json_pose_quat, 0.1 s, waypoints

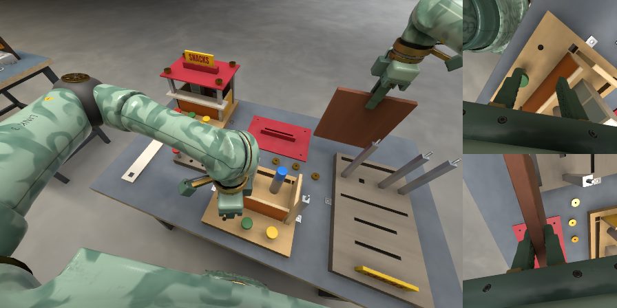R 631 -291 272, 0 -1 -100, -98 18 0, 15. L 311 50 150, 0 1 -100, 98 22 0, 49. Base. Camera 147 14 584, 59 12 -80, 19 -98 0
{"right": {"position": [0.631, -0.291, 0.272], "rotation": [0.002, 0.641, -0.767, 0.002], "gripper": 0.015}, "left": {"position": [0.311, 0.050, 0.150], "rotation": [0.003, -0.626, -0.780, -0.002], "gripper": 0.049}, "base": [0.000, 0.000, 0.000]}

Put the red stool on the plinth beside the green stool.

{"right": {"position": [0.611, -0.178, 0.281], "rotation": [0.002, 0.644, -0.765, -0.002], "gripper": 0.000}, "left": {"position": [0.358, 0.146, 0.167], "rotation": [0.000, -0.625, -0.780, 0.000], "gripper": 0.052}}
